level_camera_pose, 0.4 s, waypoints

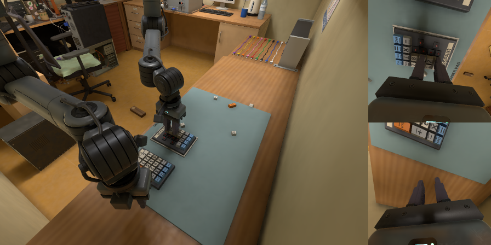R -112 437 160, 0 100 0, 100 0 -3, 28. L -39 484 446, 0 100 0, -86 0 52, 26. Base. Camera 537, 1 71 70, 100 -2 0
R472609290500600500600500497028 L490621362500600500414500552026 B500500500

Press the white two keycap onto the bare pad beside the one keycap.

L490621362500600500414500552022
